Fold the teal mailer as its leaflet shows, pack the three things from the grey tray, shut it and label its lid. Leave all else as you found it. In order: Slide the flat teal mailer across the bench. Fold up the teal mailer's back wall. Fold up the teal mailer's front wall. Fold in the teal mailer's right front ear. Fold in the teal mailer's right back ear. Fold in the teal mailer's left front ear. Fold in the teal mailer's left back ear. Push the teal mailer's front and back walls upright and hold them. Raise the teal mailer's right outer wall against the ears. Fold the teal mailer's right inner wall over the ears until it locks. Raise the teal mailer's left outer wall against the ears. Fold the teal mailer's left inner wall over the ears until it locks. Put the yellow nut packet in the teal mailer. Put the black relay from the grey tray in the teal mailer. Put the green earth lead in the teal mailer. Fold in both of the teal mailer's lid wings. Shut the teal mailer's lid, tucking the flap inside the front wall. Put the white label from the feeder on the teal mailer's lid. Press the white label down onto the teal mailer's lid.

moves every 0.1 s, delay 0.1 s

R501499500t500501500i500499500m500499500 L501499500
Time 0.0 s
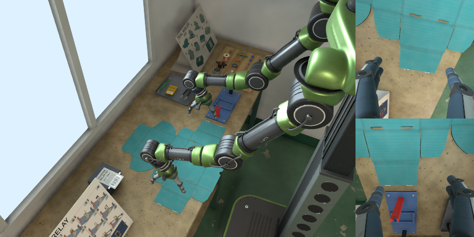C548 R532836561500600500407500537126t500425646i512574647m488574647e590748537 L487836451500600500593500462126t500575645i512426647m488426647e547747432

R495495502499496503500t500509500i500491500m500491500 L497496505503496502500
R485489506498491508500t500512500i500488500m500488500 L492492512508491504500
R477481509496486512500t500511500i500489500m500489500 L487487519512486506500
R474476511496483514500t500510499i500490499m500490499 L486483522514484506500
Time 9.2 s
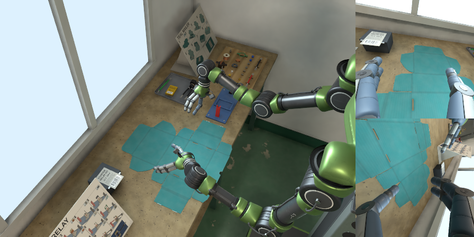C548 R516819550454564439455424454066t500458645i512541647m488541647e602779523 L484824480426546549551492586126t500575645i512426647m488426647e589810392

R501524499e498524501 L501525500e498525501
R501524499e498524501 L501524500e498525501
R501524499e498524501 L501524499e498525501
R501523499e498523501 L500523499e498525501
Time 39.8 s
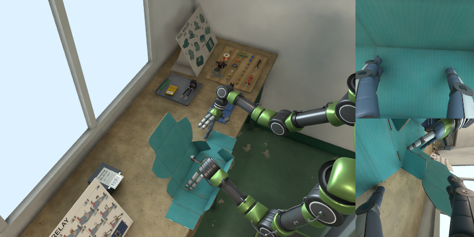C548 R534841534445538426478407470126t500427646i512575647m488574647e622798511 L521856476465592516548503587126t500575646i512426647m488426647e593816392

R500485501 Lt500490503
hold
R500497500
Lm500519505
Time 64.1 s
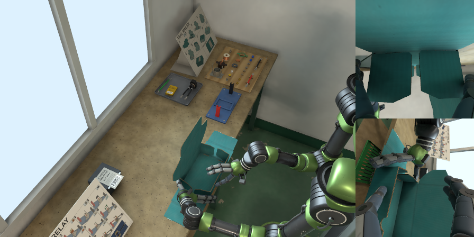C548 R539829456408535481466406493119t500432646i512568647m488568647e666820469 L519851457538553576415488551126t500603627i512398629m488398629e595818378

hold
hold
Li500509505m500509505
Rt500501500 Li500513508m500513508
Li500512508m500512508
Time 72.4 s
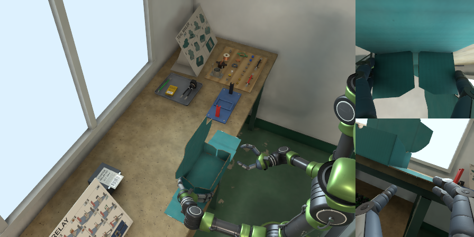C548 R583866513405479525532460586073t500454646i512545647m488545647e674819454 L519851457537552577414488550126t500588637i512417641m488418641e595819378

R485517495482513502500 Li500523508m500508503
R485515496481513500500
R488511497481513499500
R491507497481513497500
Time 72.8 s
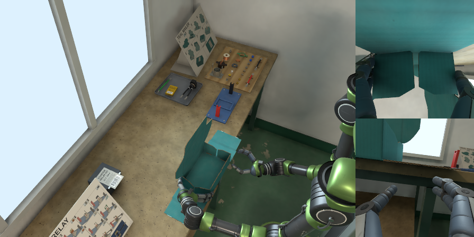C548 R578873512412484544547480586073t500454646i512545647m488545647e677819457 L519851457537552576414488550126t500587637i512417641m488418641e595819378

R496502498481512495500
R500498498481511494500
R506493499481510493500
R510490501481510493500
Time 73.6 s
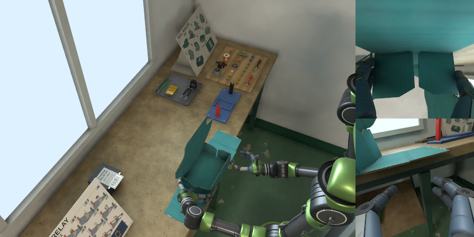C548 R580872513427522565568509573073t500454646i512545647m488545647e694814452 L519851457537552577414488550126t500587637i512417641m488418641e595819378

R516488504487507495500
hold
Li500524508m500507503
hold
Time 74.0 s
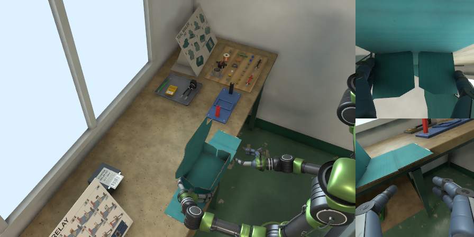C548 R585868514435538566575516565073t500454646i512545647m488545647e700811448 L519851457537552577414488550126t500587637i512417641m488418641e595818378

hold
R488501509500502500500
R478500516
R478492517500500495500
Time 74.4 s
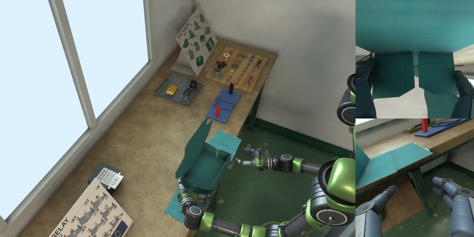C548 R584868516436538567575516564073t500454646i512545647m488545647e699812448 L519851457537552577414488550126t500587637i512418641m488418641e595818378

R487483511501497490500
R496475507504496486500
R498473505508494485500
R496474504512492485500
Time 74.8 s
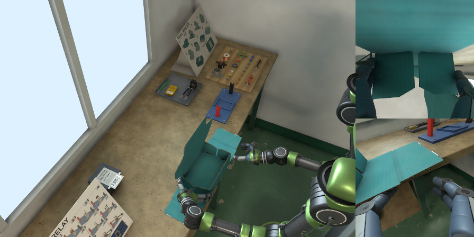C548 R579863520438543566575506566073t500455646i512545647m488545647e695814450 L519851457537552577414489549126t500587637i512418641m488418641e595819378

R493476503513490485500t500499500
R491477502513488485500
R490479501513487486500t500498500
R489481501512485488500 Li500524508m500506502
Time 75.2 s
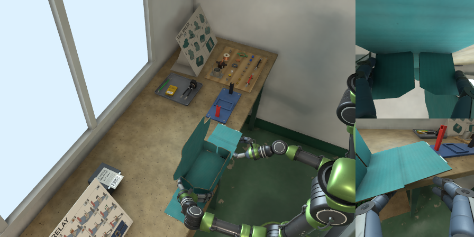C548 R576855521438545565564482574073t500455646i512545647m488545647e694814451 L519851457537552577413489549126t500588637i512418641m488418641e596819378

R488483501511483490500
R487485501510482492500
R486486501510481493500
R486487500511481494500t500498500
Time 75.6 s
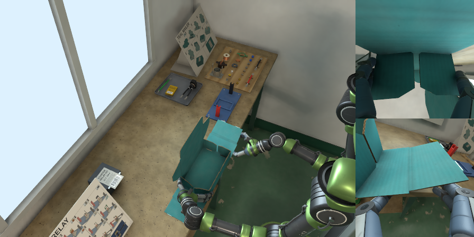C548 R572849521431544558546464582074t500454646i512545647m488545647e689816453 L519851457537552577413489548126t500589636i512418642m488419641e596819378

R486489499512481497500
R487491498512480499500t500500499 Li500518506m500507504
R488492498512480501500t500501500 Lt500486507i500500501m500512507
R488492498513480501500i500499499 Lt500482508i500503502m500520509
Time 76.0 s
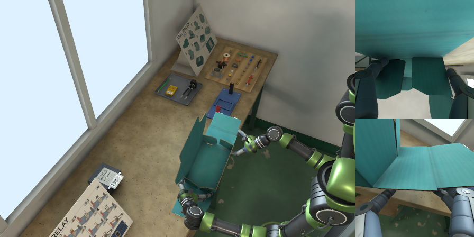C548 R567846521421540546525451584075t500453645i512545647m488545647e683818455 L519852457537552577414488550126t500574644i512439649m488422642e596819378

R488492498513481502500 Lt500485504i500504500m500519505
R489493498513481502500 Lt500491502i500503500m500512503
R490493498513481502500 Lt500500499i500499499m500503500
R490494497513482503500 Lt500503499i500497499m500498499
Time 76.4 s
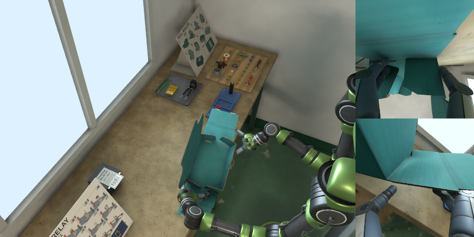C548 R563843520411532532507439579074t500454646i512545646m488545647e679819458 L519851457537552577414488550105t500562648i512440649m488439649e596819378

R490495497514482504500 Lt500503499i500496499m500497499
R491495497514482504500i500500501 Lt500503499i500496499m500497499
R491495497515482504500
R491494496514483504500 Lt500502499m500498499
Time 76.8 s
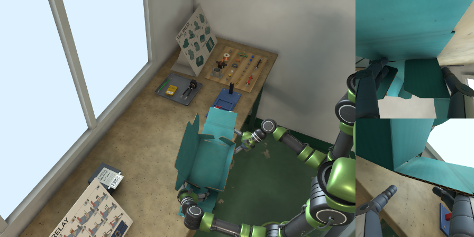C548 R559841519404523516493426567074t500454646i512545646m488545647e674820462 L519851458537552577414488550112t500566647i512438648m488436648e595819378

R490495496514483504500
R491495497514483504500 Li500497499
R491495497515482504500 Lt500501500m500499500
R492496497515483504500
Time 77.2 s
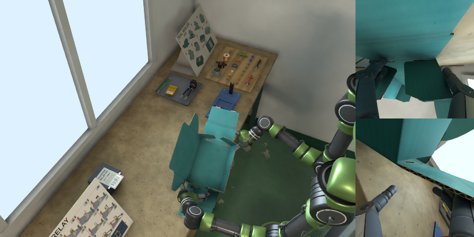C548 R555840517401517499485416551074t500454646i512545647m488545647e670820466 L519851458537552577414488550116t500568646i512436648m488435647e595819378

R492496495515483503500
R493498494516484502500i500501500
R494498494517484501500
R494498494517484501500
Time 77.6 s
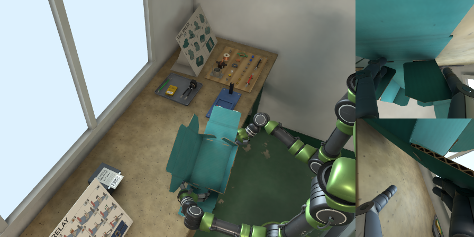C548 R553839515403515482479407531074t500454646i512545647m488545647e665820470 L519851458537552577414488550118t500569646i512435647m488433647e596819378

R494498495516484502500
R494498494516484502500
R494498494516484502500
R494498494517484501500
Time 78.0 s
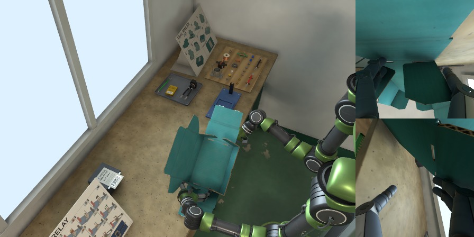C548 R550838513408519466478403508074t500454646i512545647m488545647e661820474 L519851458537552577414488550118t500569646i512434647m488433647e596819378

R494497494517484501500 Lt500514495i500484495m500484495
R494498494517484502500 Lt500503499i500494498m500495499
R494498494516484502500 Lt500503499i500498500m500499500
R494498494514486501500 Lt500504499i500495499m500496499
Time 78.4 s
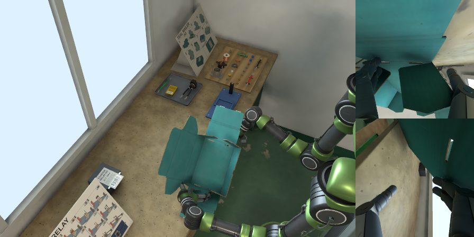C548 R548838511415525453480403484074t500454646i512545647m488545647e657819477 L519852457537552577414488550126t500575644i512425645m488425645e596819378

R497498496509491501500i500501499 Lt500509496i500490496m500490496
R499499498 Li500488495m500489496
Li500491496m500493497
Ri500502500 Li500494497m500499499
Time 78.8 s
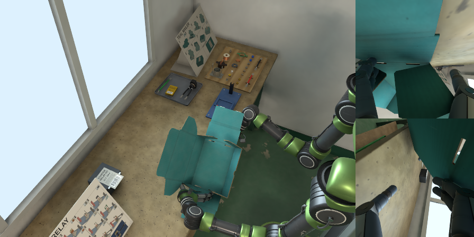C548 R547838510420529447484405472074t500454646i512544646m488545647e654819479 L519852458537552577414488550126t500583641i512416641m488417642e596819378

Li500497498
Li500500499
R502500501t500503500i500499500m500498500 Li500501500
R509503509497502497500t500504500i500496500m500497500 Li500502500
R517506518495503494500t500510499i500491500m500492499 Li500503501
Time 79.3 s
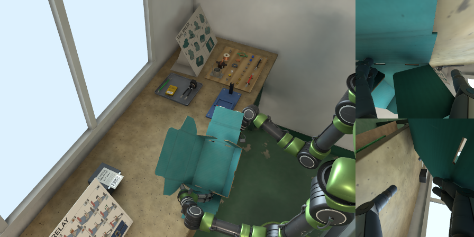C548 R547838510420529448484405472072t500455646i512544646m488544647e654819479 L519852458537552577414488550126t500584640i512413639m488417641e596819378

R522509524493505492500t500517498i500486499m500486499
R523509526492505491500t500519496i500485498m500484498 Li500503502
R523509526491506491500t500497500i500502500m500501500 Li500503502
R522509525491508491500t500493502i500505502m500504501 Li500504502
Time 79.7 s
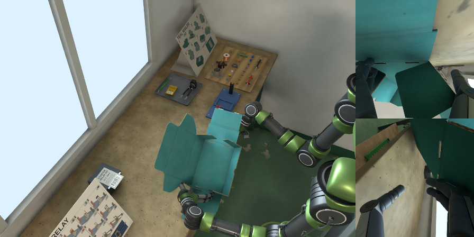C548 R554841518420532449473405482040t500472643i512529645m488530645e654819481 L519852458537552577414488550126t500584640i512415640m488417641e596819378

R522509523490511490500i500508502
R521509521489513490500t500500501i500501501m500500501 Li500503502
R520508520488514490500t500506499i500495499m500496499
R519508520488514490500t500511498i500490498m500491499
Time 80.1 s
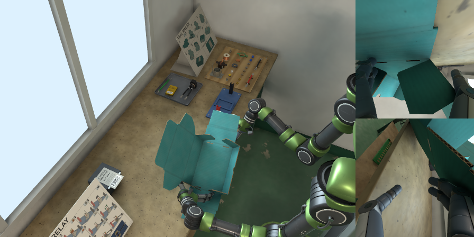C548 R562845527418536456461408498054t500464646i512536647m488535647e654818484 L519852458537552577414488550126t500584640i512418642m488417641e596819378

R519508520488515489500t500517496i500486497m500487498
R518508520488515490500t500517495i500486497m500486497
R516507518488516491500t500514497i500488498m500488498 Li500499499
R514506516488517493500t500493503i500504502m500503502
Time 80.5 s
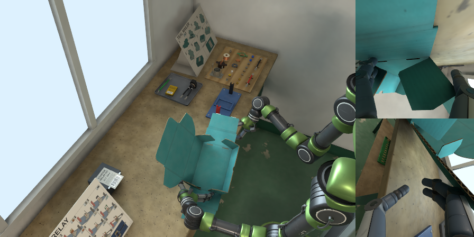C548 R568848534415540465452414519021t500483641i512521644m488521644e655818485 L519852458537552577414488550126t500584640i512419643m488417641e596819378

R513506514488517494500m500506503
R512506514488518494500t500492503i500507503m500504502 Lt500500501
R512506514488518494500t500498501i500503502
R512505515488518494500t500502501i500498501m500497500
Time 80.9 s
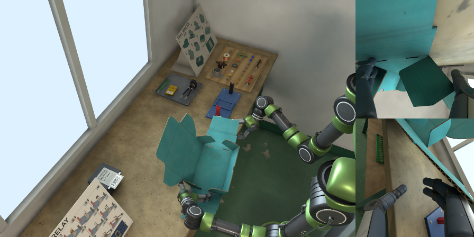C548 R572850540412542478452423542032t500475645i512525647m488524647e656818485 L519852458537552577414488550126t500584641i512418642m488417641e596819378

R512505516488517494500t500504499i500496499m500496499
R513505517489518494500t500511497i500490497m500491498
R515505520489518495500t500516494i500486495m500487496 Lt500500499
R518504522490519496500t500511496i500490497m500491497
